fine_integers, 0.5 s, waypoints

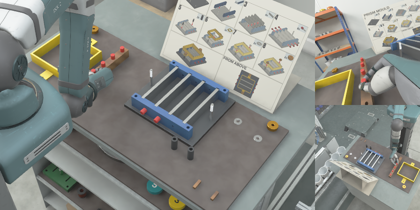R 458 199 51, 39 76 -52, 89 -45 0, 2, tips 16 35 125, 16 59 126, 7 45 64. Base. Camera -243 -623 1079, 52 42 -74, 63 -78 0
45805,19947,5075,-20111,-12377,-11377,163,1633,3502,12484,1592,5859,12557,672,4471,6363,0,0,0

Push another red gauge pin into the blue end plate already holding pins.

45764,19920,8972,-20103,-12380,-11384,0,1626,4542,12173,1724,4961,12252,670,4467,6349,0,-19,-1
